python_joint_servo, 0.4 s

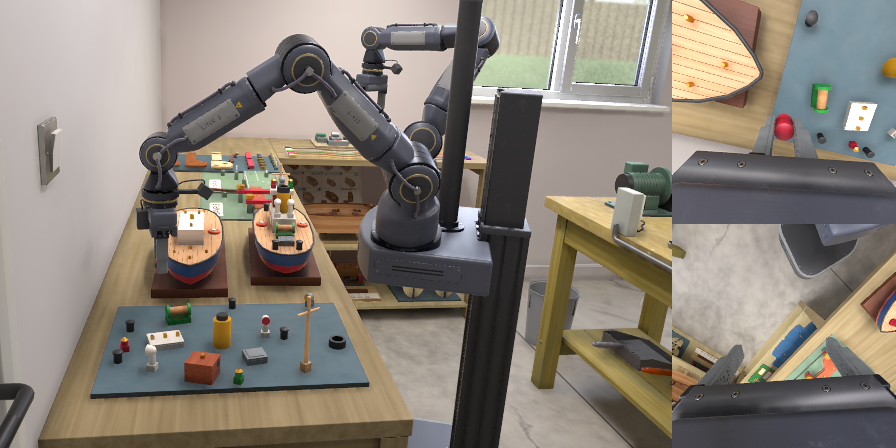R joints -9 -23 -28 108 -30 86 8, 228 -420 325, 0 1 -100, 43 90 1, 110. L joints 17 41 -11 76 -13 56 12, 519 433 104, 0 0 -100, -51 86 0, 22. Torso joints 552. Base. Camera 4 1571 563, 15 -95 -28, -98 -17 6
right.servo_j([-0.159, -0.405, -0.494, 1.887, -0.515, 1.507, 0.137])
right.gripper.move(0.110)
left.servo_j([0.295, 0.712, -0.197, 1.319, -0.229, 0.977, 0.218])
left.gripper.move(0.022)
torso.move(0.552)
base.move(0.000, 0.000, 0.000)

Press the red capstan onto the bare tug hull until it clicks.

right.servo_j([-0.159, -0.404, -0.494, 1.886, -0.515, 1.507, 0.137])
left.servo_j([0.140, 0.599, -0.184, 1.500, -0.284, 0.964, 0.253])
left.gripper.move(0.001)
